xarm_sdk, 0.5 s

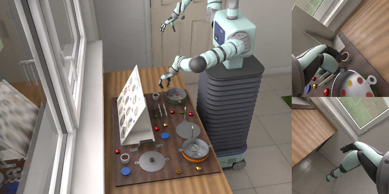R 333 -417 1059, 0 0 -100, 100 0 0, 81, tips 13 -10 103, 18 89 104, 3 90 105. L 458 86 898, 0 0 -100, -100 -7 0, 21, tips 12 -22 105, 18 -56 105, 4 -56 105. Base. Camera 742 1561 1954, -8 -79 -61, -99 14 -4
right.set_servo_cartesian([333.1, -416.9, 1058.7, -179.8, -0.2, 90.1])
right.set_gripper_position(850)
right.move_thumb(12.6, -10.3, 103.3)
right.move_index(17.8, 89.0, 104.3)
right.move_middle(3.4, 89.6, 105.3)
left.set_servo_cartesian([458.4, 85.8, 898.0, -179.8, -0.2, -85.9])
left.set_gripper_position(227)
left.move_thumb(12.4, -22.2, 104.6)
left.move_index(18.0, -56.4, 105.3)
left.move_middle(3.5, -56.3, 105.0)
base.move(0.0, 0.0, 0.0)

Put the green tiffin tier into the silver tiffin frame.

right.set_servo_cartesian([333.0, -417.3, 1058.6, -179.9, -0.2, 90.0])
left.set_servo_cartesian([458.1, 139.0, 877.4, -179.9, 0.0, -85.8])
left.set_gripper_position(228)
left.move_thumb(12.6, -22.5, 104.7)
left.move_index(18.0, -56.1, 105.4)
left.move_middle(3.5, -56.4, 105.0)
base.move(0.0, 0.1, 0.0)
